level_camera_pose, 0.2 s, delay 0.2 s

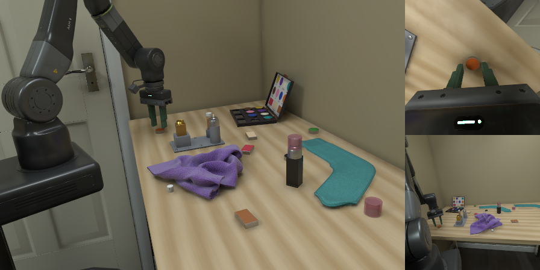R -184 357 1147, 0 100 0, -81 0 59, 38. Base. Camera 391, -3 34 94, 100 8 0
R454589537500600500419500559038 B500500500

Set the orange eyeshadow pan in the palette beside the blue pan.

R454594537500600500419500559042
